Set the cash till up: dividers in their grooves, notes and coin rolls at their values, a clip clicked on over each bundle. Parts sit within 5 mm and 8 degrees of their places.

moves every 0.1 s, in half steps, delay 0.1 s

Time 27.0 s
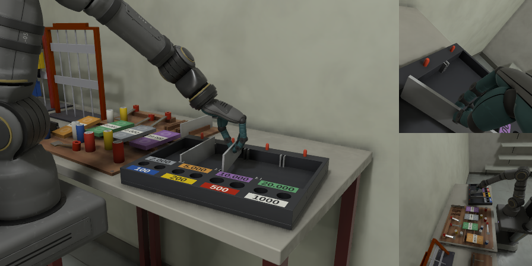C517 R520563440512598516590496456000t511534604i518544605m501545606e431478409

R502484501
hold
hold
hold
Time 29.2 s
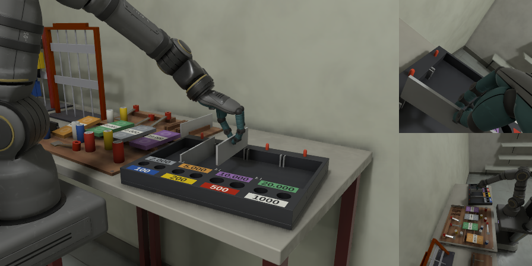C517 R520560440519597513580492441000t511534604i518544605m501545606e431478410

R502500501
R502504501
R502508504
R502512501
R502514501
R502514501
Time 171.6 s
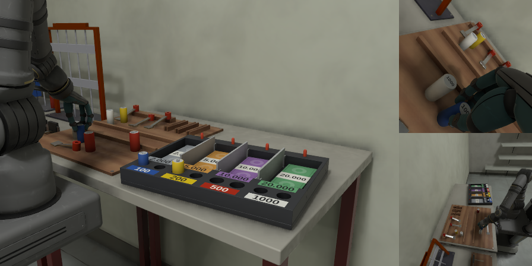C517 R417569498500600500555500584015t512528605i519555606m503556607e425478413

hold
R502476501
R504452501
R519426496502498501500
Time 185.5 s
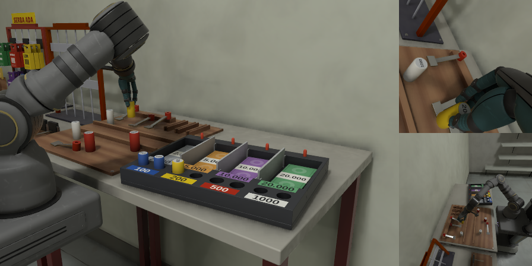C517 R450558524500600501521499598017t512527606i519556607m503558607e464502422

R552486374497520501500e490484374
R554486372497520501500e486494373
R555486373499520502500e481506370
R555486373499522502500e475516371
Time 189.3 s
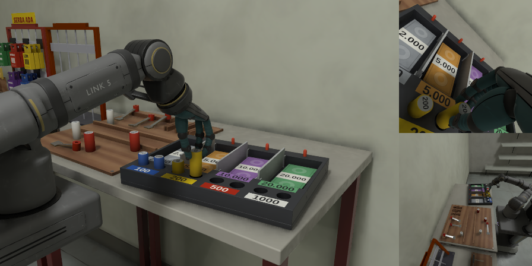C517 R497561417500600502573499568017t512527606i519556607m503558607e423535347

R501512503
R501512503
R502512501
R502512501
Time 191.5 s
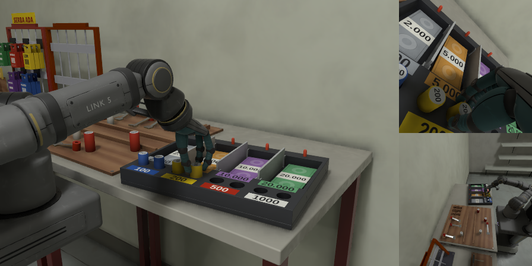C517 R497568418500600502573499568020t512525606i519558607m502559607e422537346

Rt500497500i500503500m500503500
Rt500491499i500505499m501506499
Rt501493498i499503498m501504498
Ri499501498m501500498
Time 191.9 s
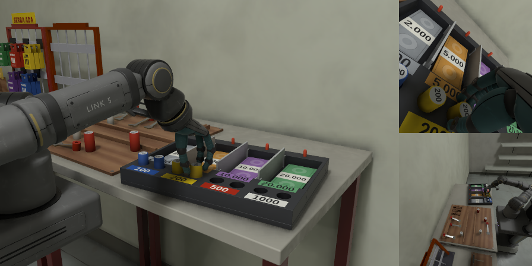C517 R497568418500600502573499568031t512519605i518562606m503564606e422537346

Rt501499499i499499499m500497499
Rm500496500
Ri500499500m500497500
hold
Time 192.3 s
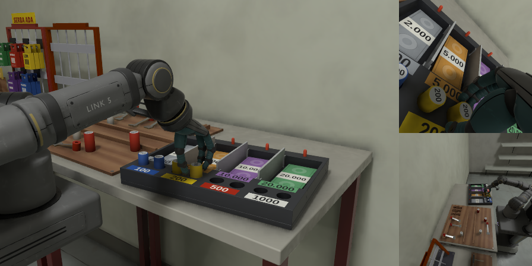C517 R497568418500600502573499568030t513518604i518561605m503561606e422537346

hold
R502476501t500498500i500502500m500502500
R501452506
R494436527e523470508
R487436556e536462512
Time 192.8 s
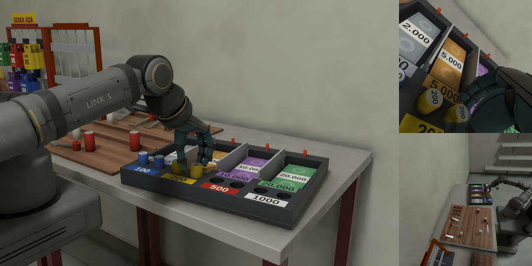C517 R497564418500600502573499568032t513517604i518562605m503562606e423534347

R475450592t500499500e550452519
R469466616e561438528
R459484631e566436534
R451494635
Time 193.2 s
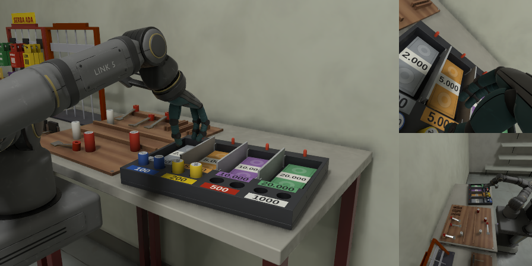C517 R493556432500600501574499568034t513516604i518562605m503563606e433525351

R444502635500500500500
R437504631
R430506627
R424506622
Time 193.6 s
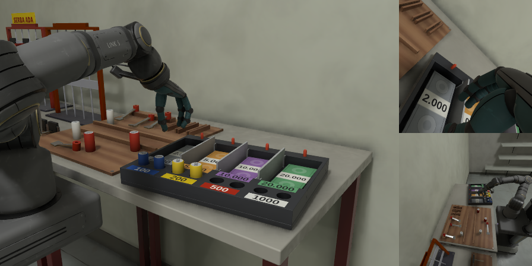C517 R483556454500600501574500568034t513516604i518562605m503563606e443512362

R417506618
R410504613
R405504607
R399504601
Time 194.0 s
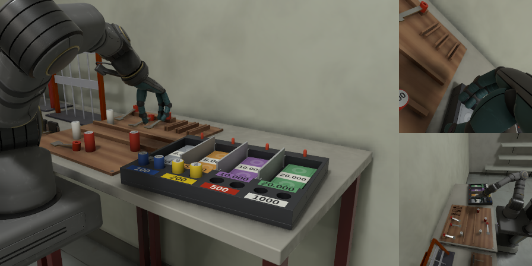C517 R469557474500600500574499567034t513516604i518562605m503563606e450499379

R394506595
R388504589
R383504583499500502500
R379504578
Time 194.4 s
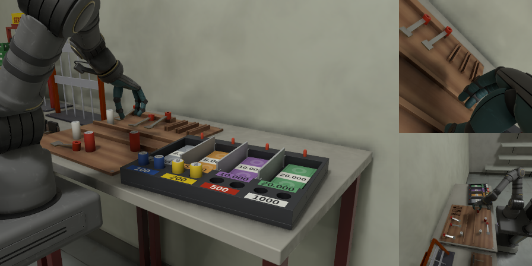C517 R450557489500600500574499567034t513516604i518562605m503563606e447487398

R374504570
R374506563
R371508556
R374514549499500502500
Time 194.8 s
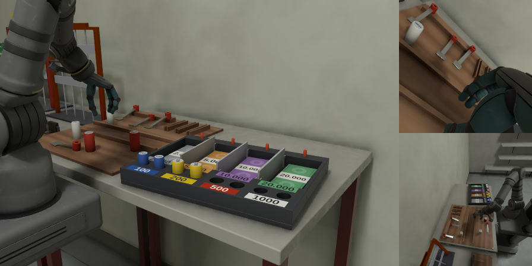C517 R429558501500600500574500567034t513516604i518562605m503563606e433480415

R395520536
R424522524e326494516
R460516514503500499500e372504501
hold
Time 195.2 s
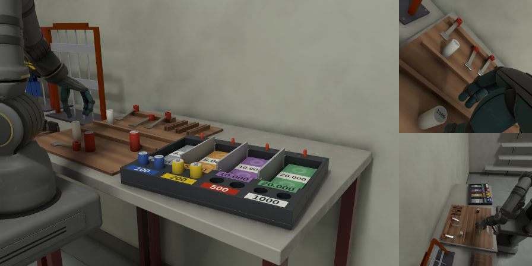C517 R412562506500600499574501567034t513516604i518562605m503563606e406477419

R498504503
hold
hold
hold
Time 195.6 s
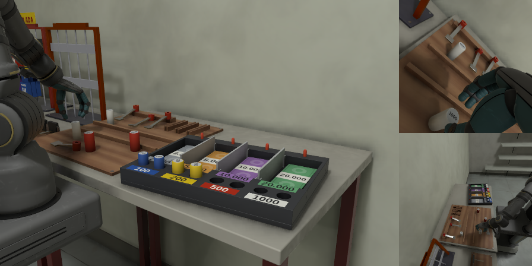C517 R411563507500600500574500567034t513516604i518562605m503563606e403478419

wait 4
R504512498
R505526496
R505536496
R503536499
R503526499
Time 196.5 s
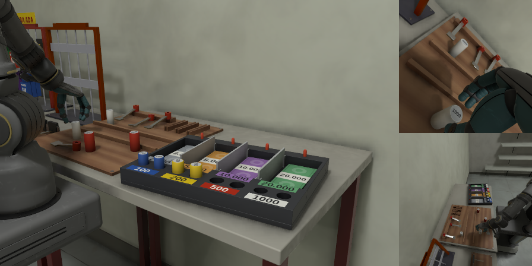C517 R411567507500600500574500567034t513516604i518562605m503563606e398479421

hold
hold
hold
hold
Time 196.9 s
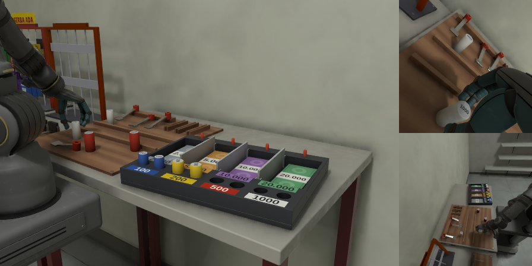C517 R411569507500600500574500567034t513516604i518562605m503563606e396480421

Rt501507501i501496501m500496501
Rt500507501
Rt500507500m500495500
Rt501509499i500496500m500494499
Rt501510499i500496500m500494499
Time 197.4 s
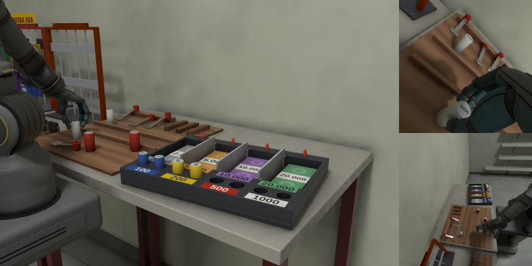C517 R411569507500600500574500567021t513524605i519558606m503557606e396480421

Ri500495500m500494499
Rt501510499m500494499
Rt501512497i500495499
Rt500513497i500494499
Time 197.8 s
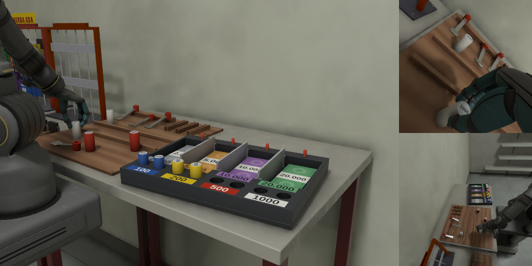C517 R411569507500600500574500567017t513526606i519557607m503555606e396480421

Rt499513497
Rt498513497
hold
hold
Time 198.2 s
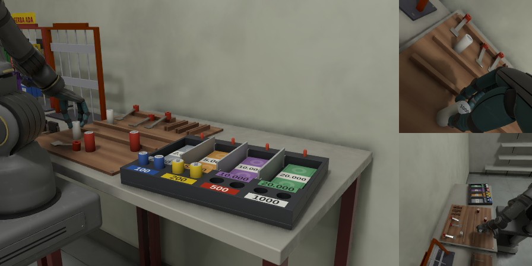C517 R411569507500600500574500567016t512528606i520557607m503556607e396480421

R502474501
R503448499e575482485
R512436493499502502500e648480490
R524442489e674492498
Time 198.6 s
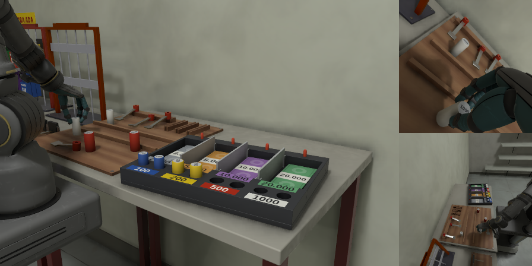C517 R411563506500600500574500567016t512528606i520556607m503556607e406477419

R534452489502504501500e655506497
R539452488e617516486
R560452475503506499500e608522468
R588458458500508500500e609530448
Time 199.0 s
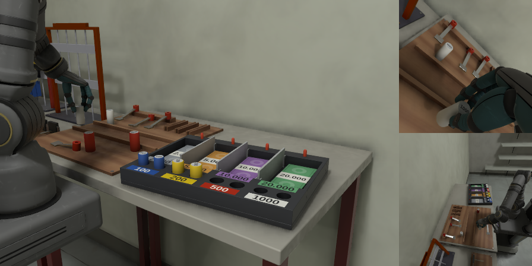C517 R418555504500600500576500565016t511528606i520556607m503556607e430479418

R614468444500512500500
R625478434500512500500
R627488428501514498500
R625494424500514500500
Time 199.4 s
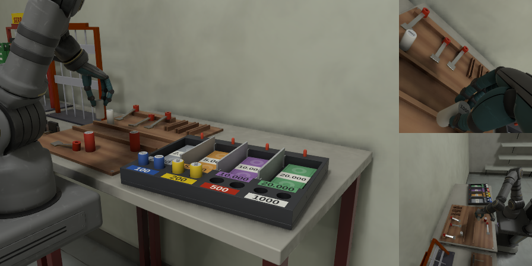C517 R437551494499600501580500560016t511528606i520556607m503556607e447486405

R622496420498514499500
R621496419498514499500
R619496415498514499500
R615496413500514500500
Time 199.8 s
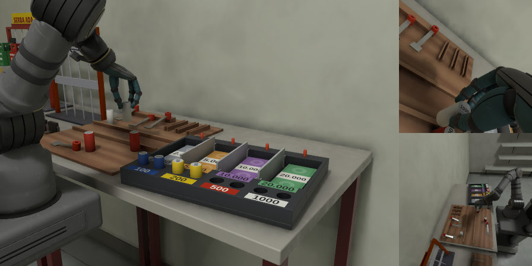C517 R458550481499600500584500553016t511528606i520556607m503556607e453495388

R613496409500512500500
R611496405500512500500e469546412
R607496403498514499500
R605496399499514497500
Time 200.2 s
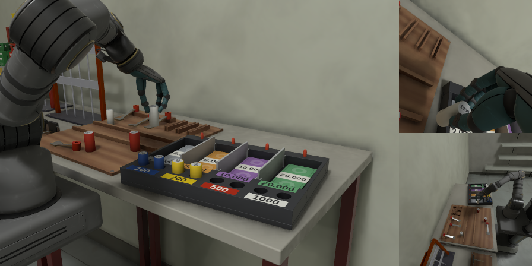C517 R477550466499600501588501547016t511528606i520556607m503557607e450504373

R602496397499514497500
R601496394498514499500
R595496393498514499500
R592496391500514500500
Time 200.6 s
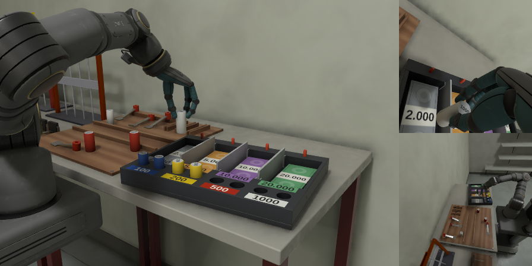C517 R494549449500600501592500540016t511528606i520556607m503557607e444511362

R590496387500514500500
R586496384500514500500e473538468
R583496382498514499500e477536473
R580496380498514499500
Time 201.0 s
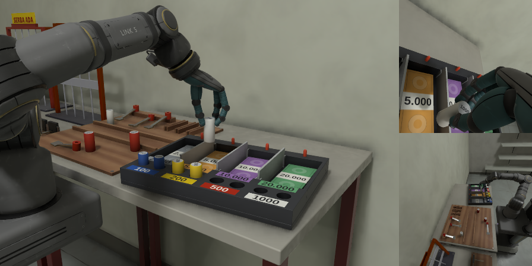C517 R508549430499600501594500533016t511528606i520556607m503557607e439518356

R576500378498514499500
R572506377500512500500
R567524381500512500500e489534483
R557540392498510499500
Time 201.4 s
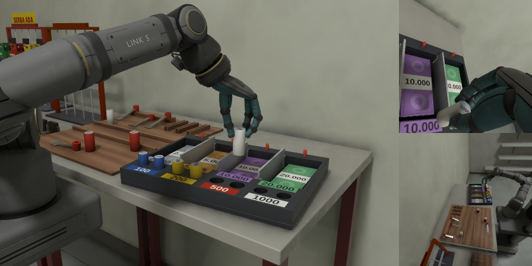C517 R521550409499600502597500526016t511528606i520556607m503557607e436522353

R541556419498508499500
R524560453
R509546482
R502526497
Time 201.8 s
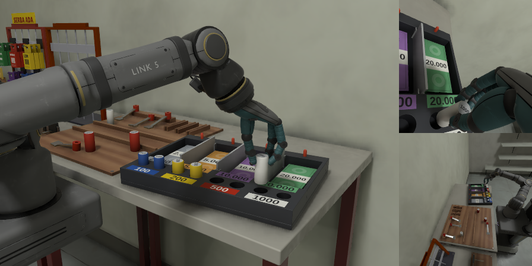C517 R527559398500600501597500523016t511528606i520556607m503557607e435527351

hold
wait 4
R501498503
R499498504
hold
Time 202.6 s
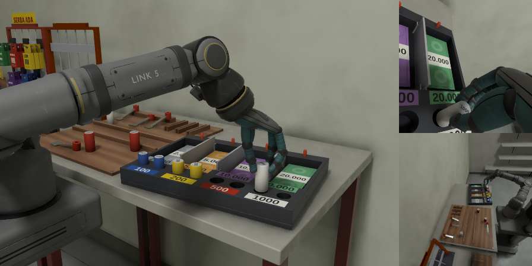C517 R527561398500600501597500523016t511528606i520556607m503557607e435528351

hold
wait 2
R501498503
R499500504
R499502504
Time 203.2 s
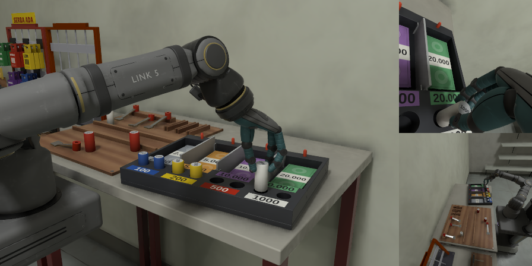C517 R526561399500600501597500523016t511528606i520556607m503557607e435527351

R499506504
R501508503
R501512503
R501512503
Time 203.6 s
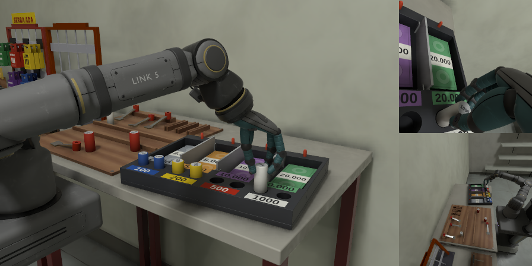C517 R526562399500600501597500523016t511528606i520556607m503557607e435528351

R501512503
R502512501
R500512500
R500512500e499512497
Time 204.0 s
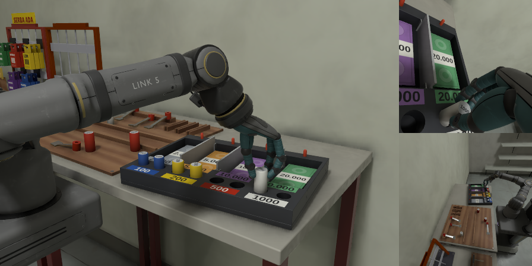C517 R526564399500600501597500523016t511528606i520556607m503557607e435528351

R499512502
R501512503
R501512503
R502512501
